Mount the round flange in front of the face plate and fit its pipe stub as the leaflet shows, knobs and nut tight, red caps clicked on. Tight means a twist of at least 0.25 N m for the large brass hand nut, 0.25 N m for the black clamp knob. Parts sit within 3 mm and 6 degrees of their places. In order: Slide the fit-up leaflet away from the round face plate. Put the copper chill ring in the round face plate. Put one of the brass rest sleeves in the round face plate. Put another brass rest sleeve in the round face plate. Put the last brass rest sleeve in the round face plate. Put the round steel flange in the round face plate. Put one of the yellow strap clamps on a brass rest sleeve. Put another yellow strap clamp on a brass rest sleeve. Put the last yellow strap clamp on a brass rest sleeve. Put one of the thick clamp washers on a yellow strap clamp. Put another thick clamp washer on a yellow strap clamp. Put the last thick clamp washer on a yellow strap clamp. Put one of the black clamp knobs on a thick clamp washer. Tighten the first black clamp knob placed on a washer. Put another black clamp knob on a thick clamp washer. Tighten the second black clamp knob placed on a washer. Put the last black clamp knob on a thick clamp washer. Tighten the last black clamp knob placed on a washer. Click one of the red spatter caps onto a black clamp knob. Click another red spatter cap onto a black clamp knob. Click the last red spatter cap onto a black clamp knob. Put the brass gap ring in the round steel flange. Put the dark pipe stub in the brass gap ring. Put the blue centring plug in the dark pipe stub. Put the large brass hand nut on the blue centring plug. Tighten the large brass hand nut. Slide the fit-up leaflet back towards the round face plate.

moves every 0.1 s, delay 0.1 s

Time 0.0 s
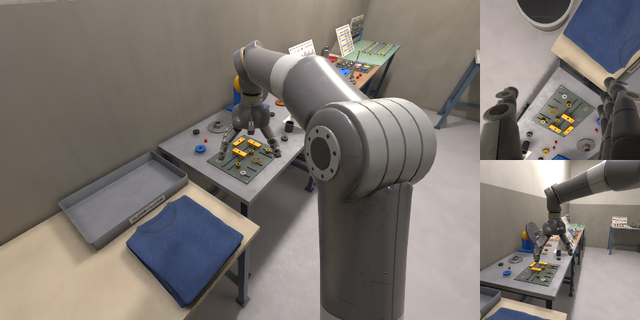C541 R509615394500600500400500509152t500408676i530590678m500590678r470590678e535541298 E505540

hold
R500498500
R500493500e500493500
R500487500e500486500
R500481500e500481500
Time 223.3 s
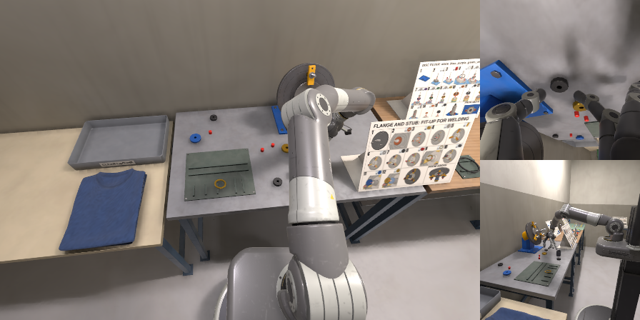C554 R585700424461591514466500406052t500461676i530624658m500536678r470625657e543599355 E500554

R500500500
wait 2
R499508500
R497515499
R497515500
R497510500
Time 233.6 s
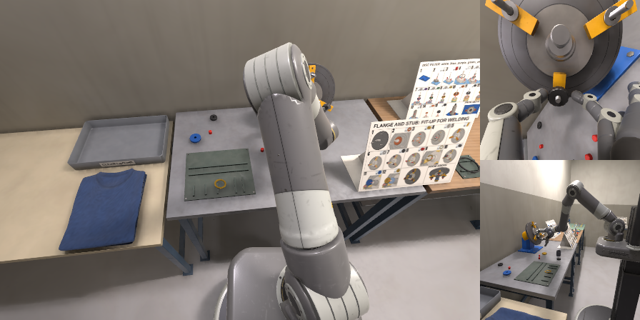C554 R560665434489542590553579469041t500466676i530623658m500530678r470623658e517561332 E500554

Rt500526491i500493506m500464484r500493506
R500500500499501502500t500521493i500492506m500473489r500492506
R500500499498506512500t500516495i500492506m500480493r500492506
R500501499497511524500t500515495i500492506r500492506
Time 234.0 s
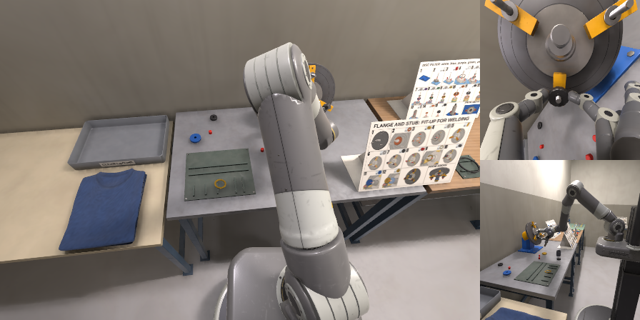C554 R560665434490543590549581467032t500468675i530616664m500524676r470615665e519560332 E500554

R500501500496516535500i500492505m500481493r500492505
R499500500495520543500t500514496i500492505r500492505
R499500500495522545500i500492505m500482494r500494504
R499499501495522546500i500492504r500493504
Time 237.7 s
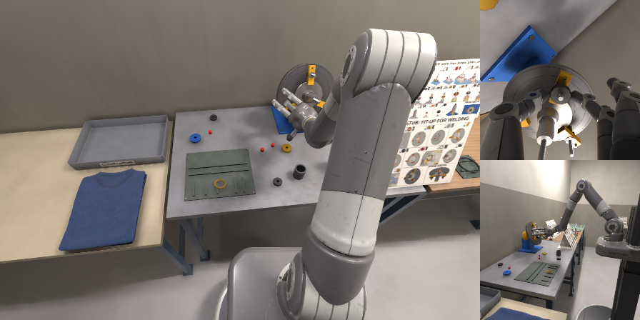C554 R560665434489543590412454511041t500466675i530595676m500530677r470594676e551550325 E500554

R500501499506477451500m500497499
R500501499506478451500
R500501499506478451500m500496499
R501500500506478452500
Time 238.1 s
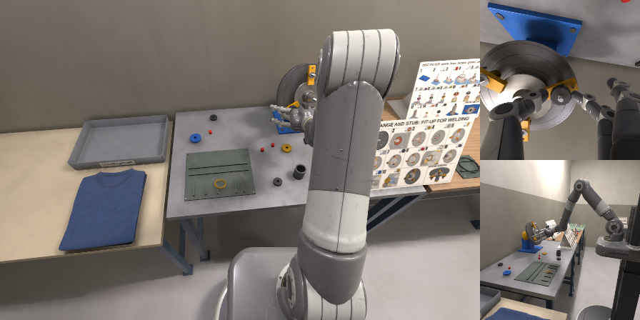C554 R559665434489543590407528476040t500466675i530595676m500530677r470594676e541552327 E500554

R501500500505478452500m500497499
R501500500505478452500e474507505
R501500500506477451500m500497499
R500499500506476451500m500497499
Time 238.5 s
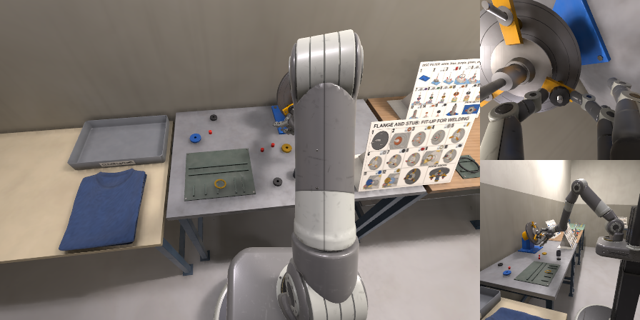C554 R560666434489543590464582456039t500466675i530595676m500529676r470594676e530555330 E500554

R501500500506476450500
R501500500507477450500
R500500500506477450500e468517506
R499500500506476450500m500500501
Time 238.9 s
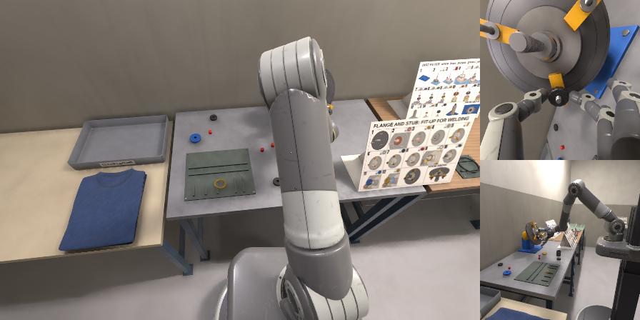C554 R560665434489543590547582467037t500466675i530595676m500527676r470594676e517560332 E500554

R499500500506477453500t500501500m500501501
R501500500505480458500m500501501
R501500500504487472500m500501500
R500500500502495489500
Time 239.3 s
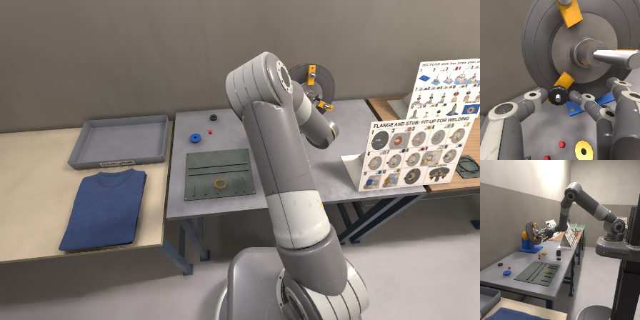C554 R560665434489543590594533496039t500466676i530595676m500528677r470594676e507567334 E500554

Rt500502500
hold
hold
Rt500502499
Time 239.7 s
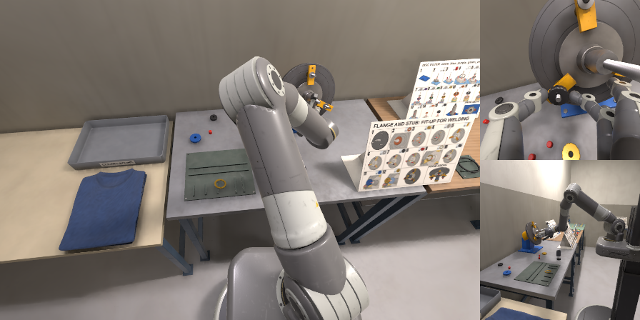C554 R560665434489543590596529498039t500466676i530595676m500528677r470594676e507568334 E500554

hold
R502501500
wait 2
Rt500501500i500516491m500501501r500516492
R501500499500501502500t500503500i500529481m500498501r500530481
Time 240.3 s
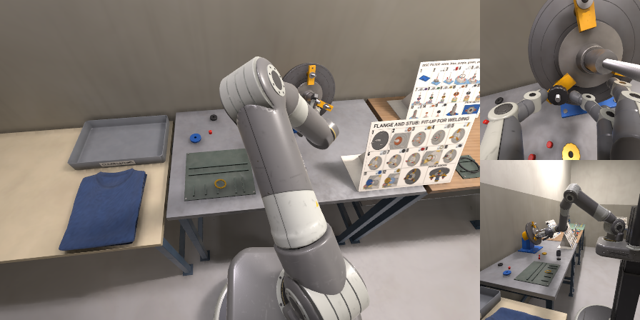C554 R560665434489542590596529498039t500465675i530595676m500528677r470595676e507568334 E500554

R501500499498506512500t500512497i500521487m500484495r500521487
R501501500497512525500t500523493i500504498m500468487r500504497
R501500500496518537500t500526491i500493505m500467485r500493505
R501500500495522546500t500521493i500492506m500474489r500492506
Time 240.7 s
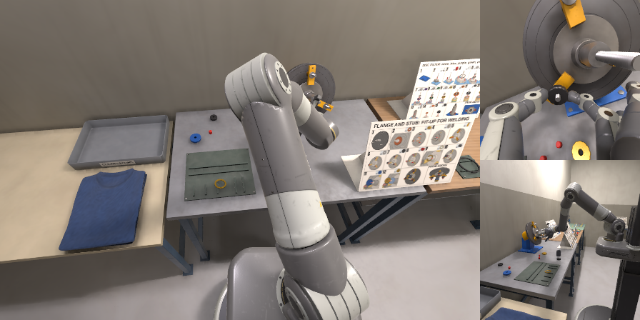C554 R560666434489542590584553485033t500467675i530616664m500523676r470616664e513563333 E500554

R501499500494523549500t500519494i500492505m500476491r500492505e527484495
R501499500494524550500t500518495i500492505m500478492r500492505
R502499500494524550500t500517495i500492505m500479492r500492505
R502499500494523550500t500516495i500492505m500480492r500492505
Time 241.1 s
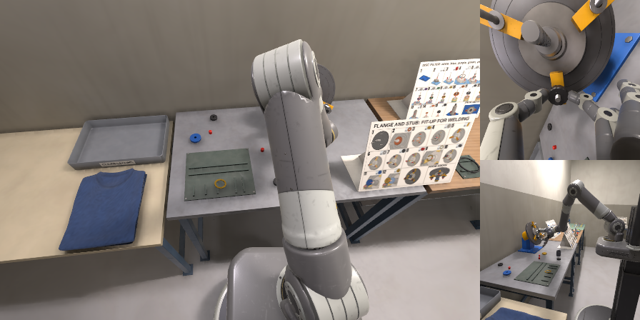C554 R560666434490543590516590459033t500468675i530606670m500524676r470606671e525557331 E500554

R502498501494523550500t500515496i500491504m500481493
R503498501494524549500t500514496i500494503
R503499500494524549500i500495502m500481493
R503499500494524550500t500512496
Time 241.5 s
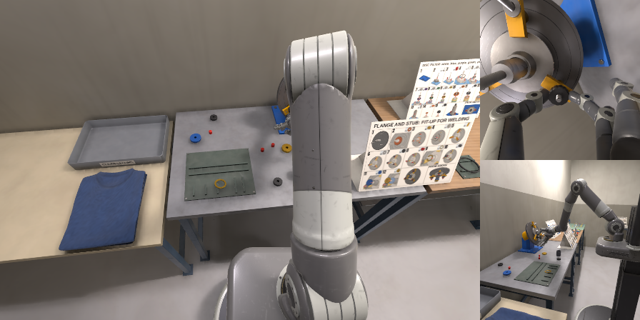C554 R559666434489543590438567461033t500469675i530597675m500525676r470600675e537553328 E500554

R503499501494524550500t500512497
R504499500494524550500
R504499500495523549500
R504500500495524550500
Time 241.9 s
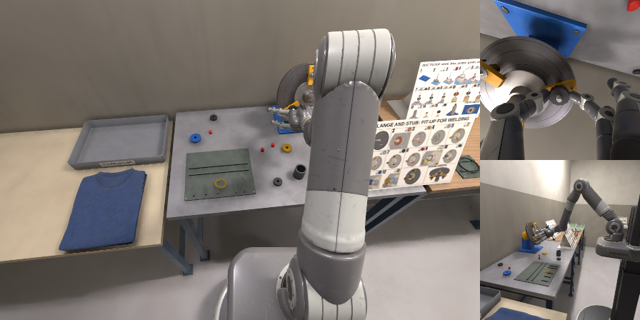C554 R559665434489543590401499488033t500470675i530595676m500526677r470599675e547551326 E500554

R504500500494524550500e521498495
R504499500494523549500e520499495
R504500500495522545500t500509497m500480494
R504500500495519539500
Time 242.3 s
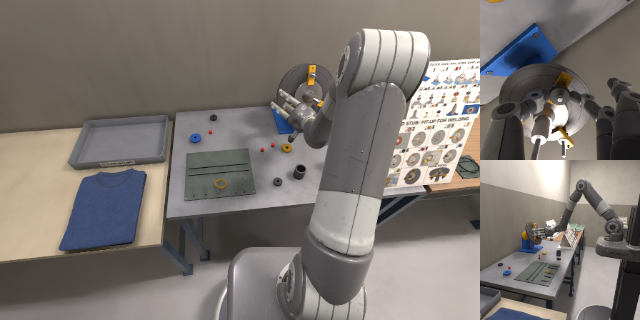C554 R559665434489542590430433524033t500470675i530595676m500527677r470599675e556550324 E500554

R504500500497511523500m500479493
R504500500499504508500
Rt500509497m500480493
hold
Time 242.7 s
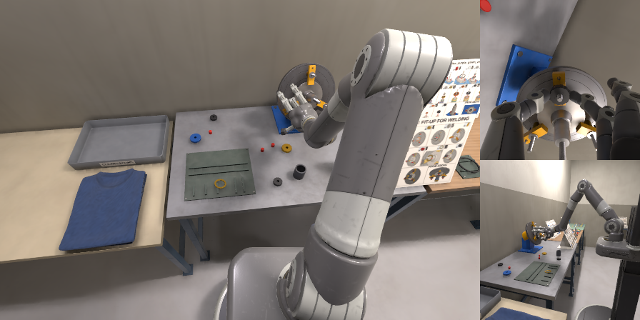C554 R559665434489543590456417534034t500470675i530595676m500527677r470599675e559550323 E500554

R501500500500500500500
hold
hold
hold
R500500500
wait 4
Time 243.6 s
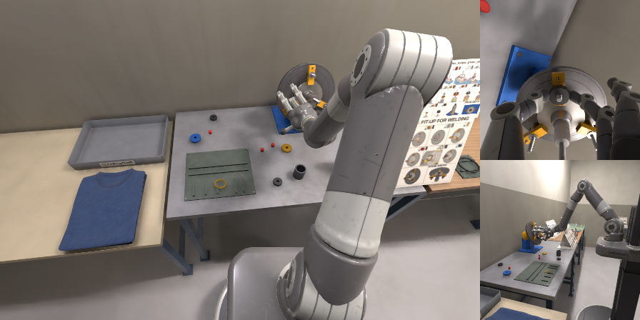C554 R559665434489542590456417534034t500469675i530595676m500526676r470599675e558550323 E500554

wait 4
R502500500t500505499m500489497
R504500500500499498500t500501500m500499500
R504500500501495488500t500499500m500501500
R503501500503489475500t500498500m500501500
R501501500504482462500
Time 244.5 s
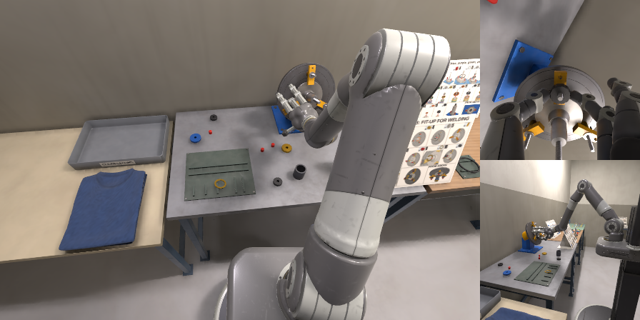C554 R560665434489542590438427527038t500468675i530595676m500530677r470599675e556550324 E500554

R500501500505478454500t500499500
R499501500506477451500
R499502500506477450500m500497499
R500502500505478451500m500496499
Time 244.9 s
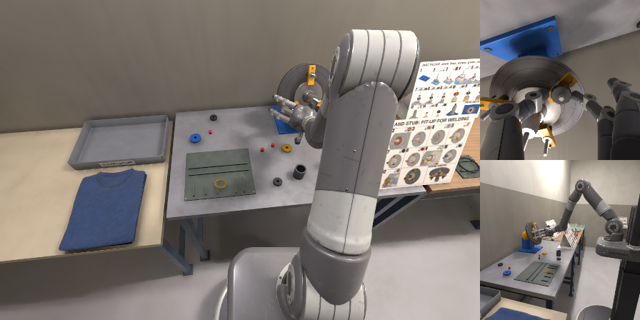C554 R560665434489542590401489493040t500467675i530595676m500531677r470599675e547551326 E500554

R501501500505478451500
R501500500506477451500m500496499
R501500500506477451500m500495499
R501500500506477451500e473507506
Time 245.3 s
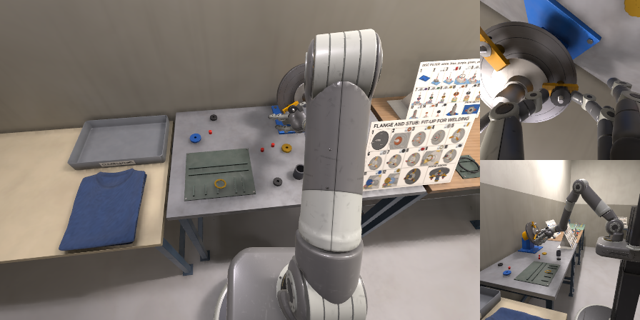C554 R560666434489543590429559463039t500467675i530595676m500530677r470599675e537553328 E500554

R501500500506477451500m500495498
R500499500506477451500
R501500500506477451500
R500500500506477451500
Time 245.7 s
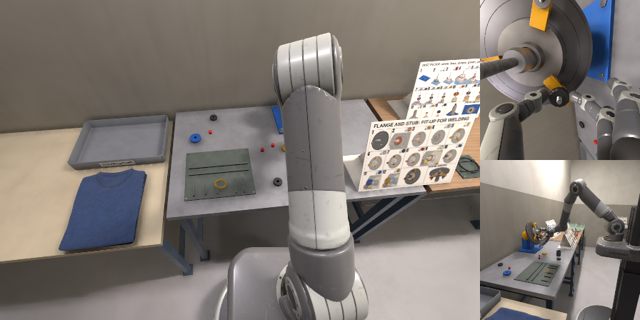C554 R560666434489543589494590456037t500467675i530595676m500527676r470599675e528555330 E500554

R500500500506477451500m500499500
R499500500506477451500m500500501e469517506
R499501499506477452500m500501501
R500501499506479455500m500502501
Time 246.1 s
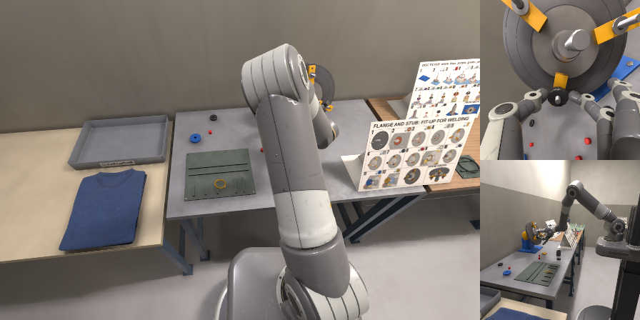C554 R560665434489543590578560481037t500466675i530595676m500527676r470599675e513563333 E500554

R501501499505482462500t500502499
R501501500503490478500
R500502500501497493500
Rt500503499
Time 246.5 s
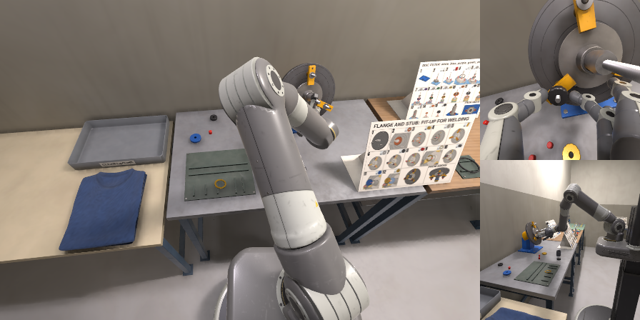C554 R560665434489542590596528498039t500466675i530595676m500528677r470599675e506568334 E500554

hold
Rt500499500i500530481m500500501r500525482
Rt500506499i500527483m500492498r500523484
R502501499499501503500t500516496i500514491m500477492r500512492
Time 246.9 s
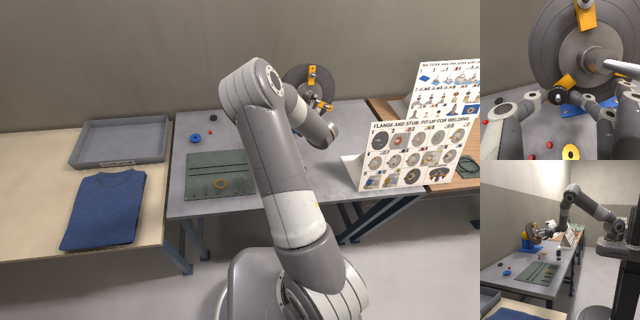C554 R560666434489542590596528498039t500465675i530612667m500528677r470612667e506568334 E500554

R501500500498506513500t500527491m500464483r500494504
R501500500497512525500t500528490i500496503m500464483r500492506
R501500499496518537500t500527491i500497502m500466485r500492506
R501500499495522546500t500524492i500497502m500469487r500492505
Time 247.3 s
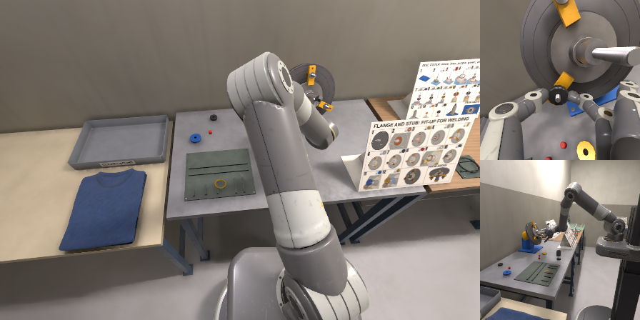C554 R560666434489542590578559481032t500468675i530610669m500523676r470612667e513564333 E500554

R501500499494523549500t500523493i500498501m500471488r500492505e527484495
R502499500494523550500t500521494m500473490r500493504
R502499500494524550500t500519494m500475490r500492504
R502499500494524550500t500518495m500476491
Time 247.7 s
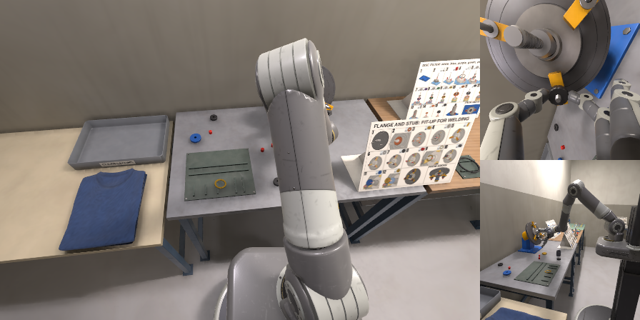C554 R560666434489542590506591458033t500468675i530603673m500524676r470602673e525557331 E500554

R502499500494524550500t500516495m500478492r500494503
R502499501494524550500t500515496i500505497m500479493r500495502
R503498501494524549500t500514496m500481493
R503498501494523549500t500513497m500481494
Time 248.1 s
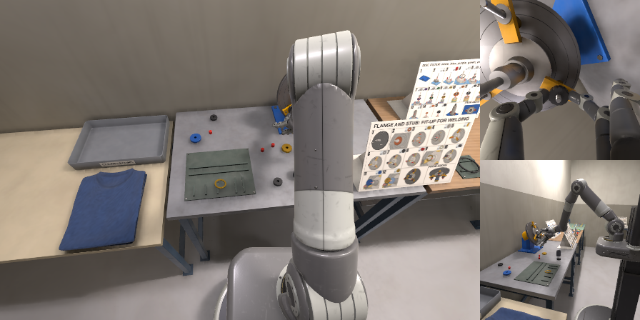C554 R559666434490543590437567461033t500468675i530605673m500525677r470596676e534554329 E500554

R503499501495523550500t500512497m500482494
R504499501495524550500t500511497
R504499501494524550500t500509498m500483495
R503499501494524550500m500483495e521497495
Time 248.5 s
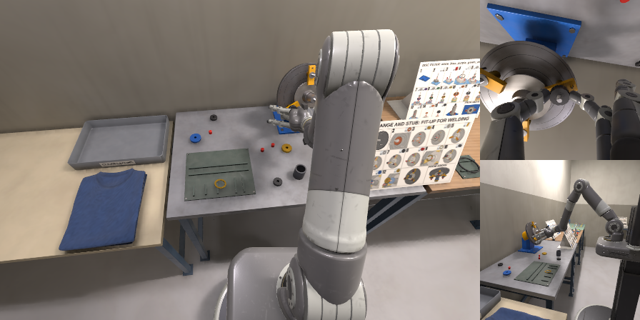C554 R559666434489543590401490493034t500470675i530608670m500527677r470595676e547551326 E500554

R504499501494524550500t500508498m500484495
R504499501494523549500t500507498
R504500501495522545500t500506498m500485496
R504500501496519539500m500486496
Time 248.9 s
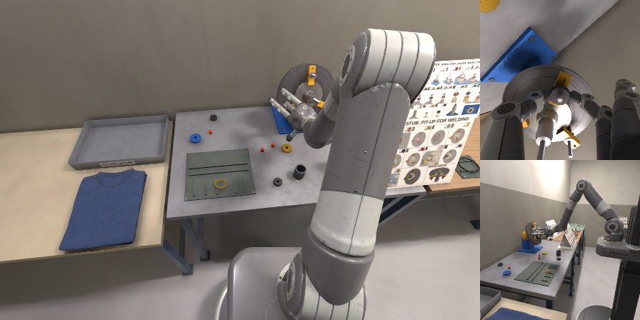C554 R559665434489543590430433524034t500470675i530608670m500527677r470595676e554550324 E500554

R504500501497511524500
R504500501499504508500m500485495
hold
Rm500484495
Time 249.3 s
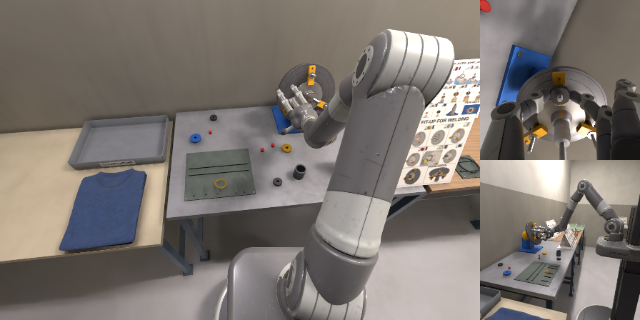C554 R559665434489542590456417534034t500469675i530608670m500527677r470595676e559551323 E500554

R501500500500500500500
hold
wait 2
R500500500
hold
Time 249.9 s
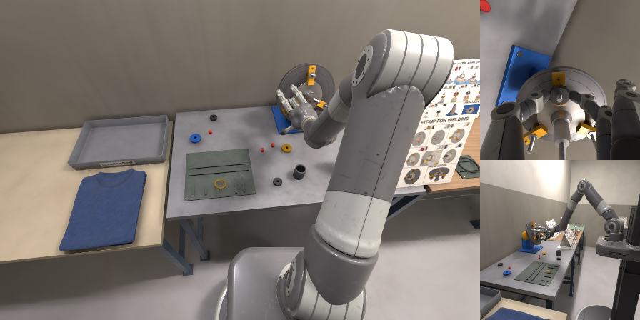C554 R559665434489542590456417534034t500469675i530608670m500526677r470595676e559550323 E500554

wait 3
R500500500
hold
hold
Rt500508498m500484495
R501500500t500505499m500491498
R503500500t500501500m500499500
R504500500500498495500t500499500m500501500
R504501500502493483500t500497500m500502500
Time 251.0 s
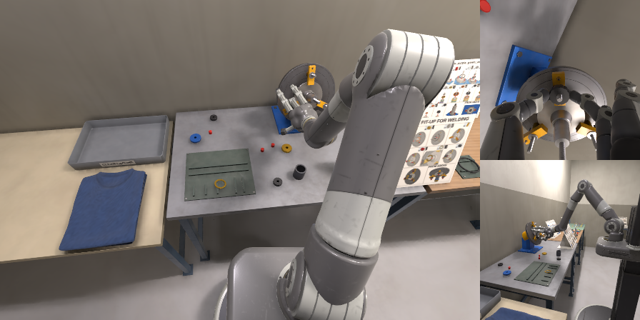C554 R559665434489543590453418533037t500468675i530608670m500529678r470595676e559550323 E500554

R502501501504486469500
R500501500504480458500t500499500
R498501500505478452500m500498499
R499500500506477451500
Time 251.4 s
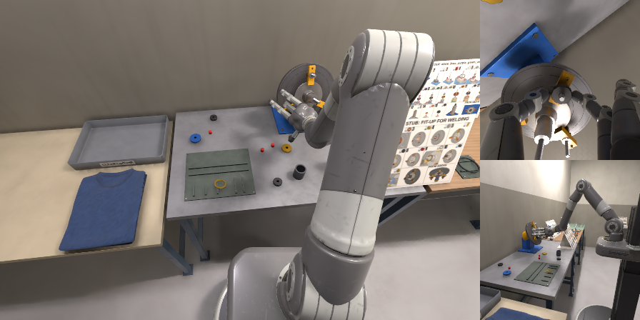C554 R560665434489542590409459508042t500466675i530608670m500531678r470595676e551551325 E500554

R500502500505477451500m500497499
R501501500506477451500m500497499
R500501500506477451500m500496499
R500500500506478451500
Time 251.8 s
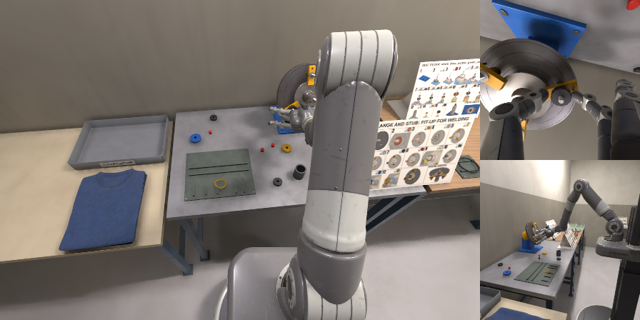C554 R560666434489543590410534473041t500466675i530608670m500531677r470595676e542552328 E500554

R501500500506478451500
R501500500506477451500e473508506
R501500500506477451500m500497500
R500499500506477451500
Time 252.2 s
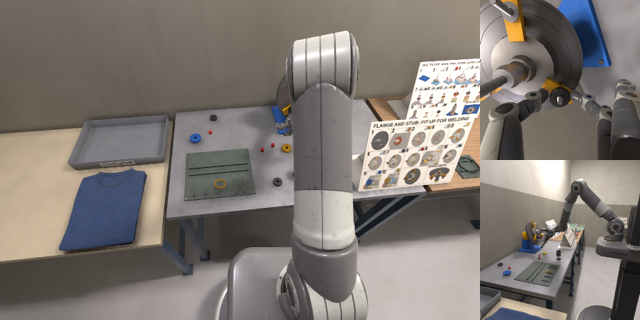C554 R560666434489543590472585456039t500466675i530608670m500528677r470595676e530555330 E500554

R500499500506477451500m500499500
R500500500506477451500m500501500
R500500500506477451500
R500501500506477452500e469518506
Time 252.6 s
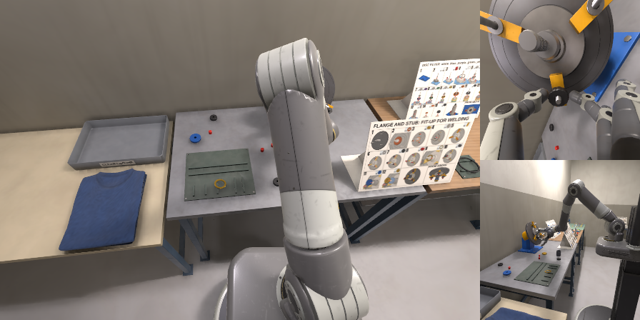C554 R560666434489543590544583465038t500466675i530608670m500528677r470595676e522558331 E500554

R500501500506478454500m500501500
R500501500505480457500
R501500499504485467500t500502499
R500501499502493484500
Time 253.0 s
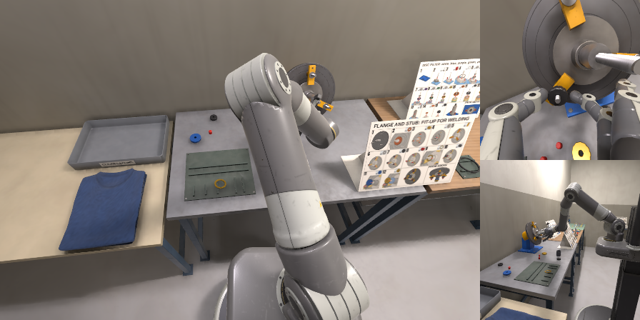C554 R560665434489543590595531496041t500465676i530608670m500529677r470595676e507567334 E500554

Rt500503499
hold
hold
Rt500502500i500517487m500498500r500530481
R502501500500501503500t500511498i500514489m500484496r500525485
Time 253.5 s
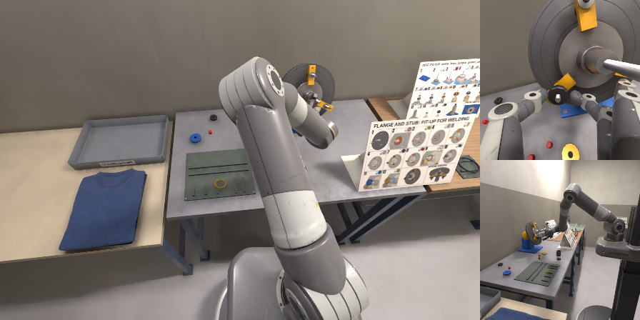C554 R560665434490543590596528498040t500466675i530609670m500529677r470596675e507568334 E500554

R502501500499506513500t500521493i500507494m500469488r500512493
R501500500497512525500t500529490i500497502m500462482r500494504
R501500499495518537500t500524492i500493506m500471487
R501500499495522546500t500517495i500494504m500479492r500492505
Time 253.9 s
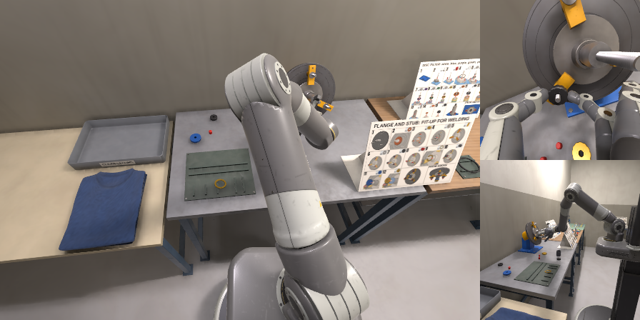C554 R560666434489543590584553485032t500468675i530613667m500523676r470613666e513563333 E500554

R502500499494523549500t500515496m500481493r500492505
R502500500494523550500t500514496i500496502m500482494r500492505
R502499500494524550500i500495503m500483494r500492505e525487495
R502499500494524550500t500513496i500494503r500493504
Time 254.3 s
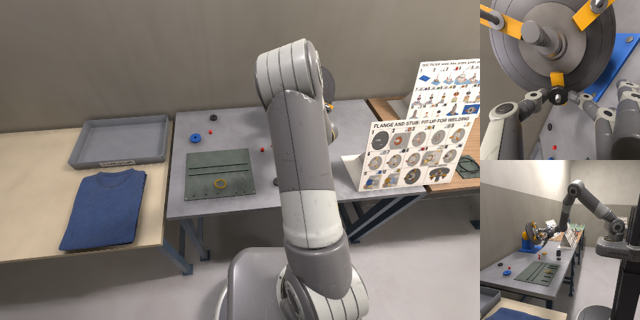C554 R560666434489542590517590460033t500468675i530607671m500524676r470604672e525557331 E500554

R502499500494524550500i500494503m500483494
R502499500494524550500t500512497i500495502m500484494
R503499500494524550500i500495502r500498501
R503499500494523549500i500495502m500482494
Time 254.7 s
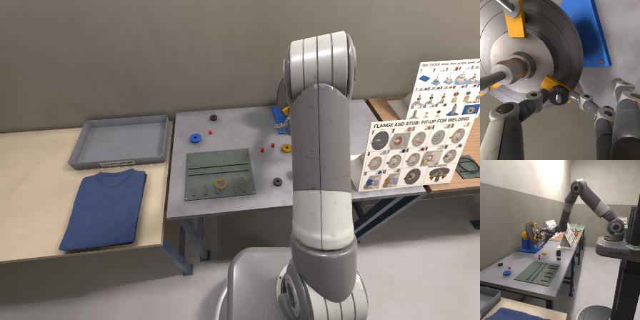C554 R559666434490543590437567461033t500468675i530599674m500525677r470599675e537553329 E500554

R503499500494523550500i500496502
R503499500494524550500
R503499500494524550500
R504499500494524550500t500509497m500482494r500499500
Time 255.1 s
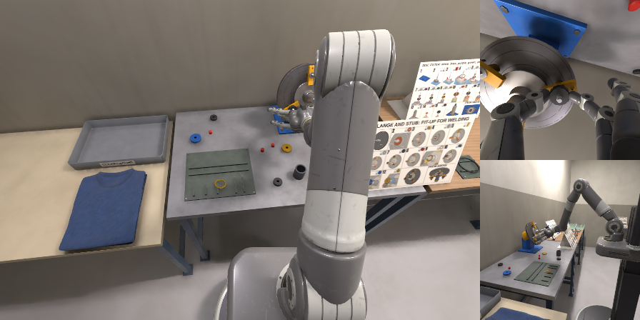C554 R559666434489543590401500488033t500469675i530595676m500526677r470598676e547551326 E500554

R504499501494524550500
R504499500494524549500t500508498m500483495r500499500
R504500500495522546500m500482494r500498501e520500495
R504500500496518539500e517501496
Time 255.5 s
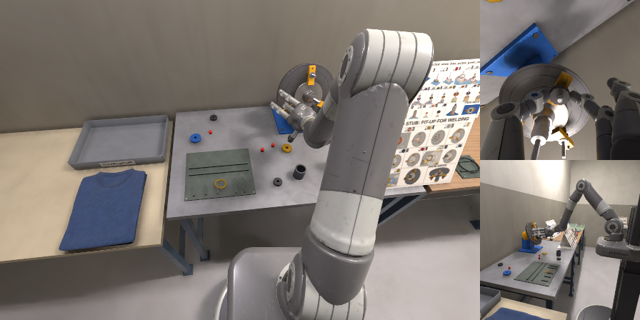C554 R559665434490543590430433524034t500469675i530595676m500526677r470596676e557550324 E500554

R504500500497511523500
hold
R504500500
hold
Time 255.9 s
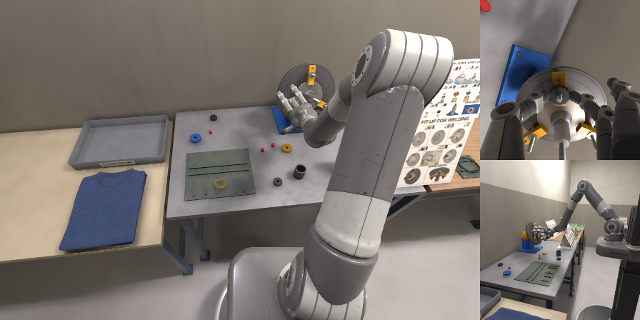C554 R559665435489543590455417534034t500469675i530595676m500526677r470595677e559550323 E500554

R501500500500500500500
hold
hold
hold
R500500500
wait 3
R501500500m500484495
R503500500t500504499m500492498
R504500500500500499500t500499500m500500501
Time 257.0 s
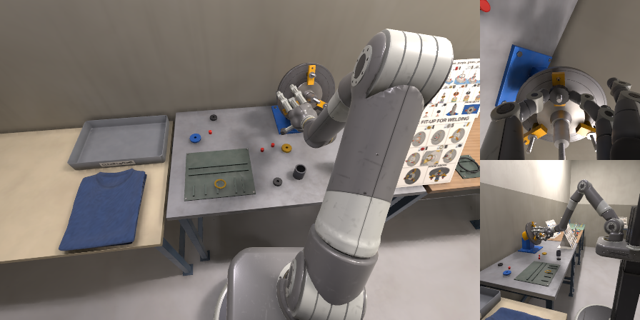C554 R559665435489543590455417534034t500469675i530595676m500526677r470595677e559550323 E500554

R504500500501495488500t500498500m500501500
R503501500503489475500t500497500m500502500
R501501501504483463500t500498500m500500499
R499501500505478454500t500499500
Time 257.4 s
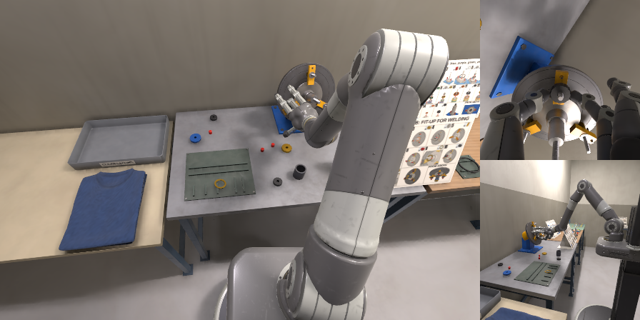C554 R560665435490542590431431524040t500467675i530595676m500531678r470595677e555550324 E500554

R499501500505477451500
R500501500506477451500m500497499
R500501500506477451500
R501501500506478451500m500496499
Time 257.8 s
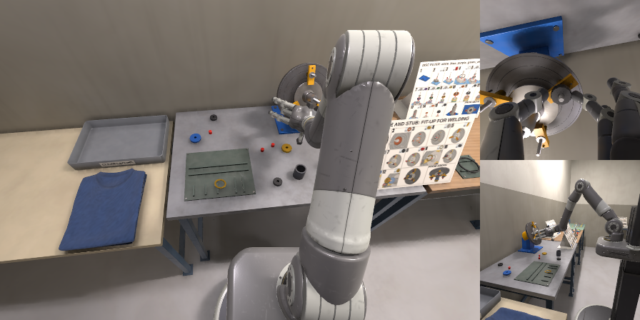C554 R560666435489543590401498488041t500467675i530595676m500531677r470595677e545551327 E500554

R501500500506478451500m500496499
R501500500506477451500m500495499
R500500500506477451500e473507506
R501500500506477451500
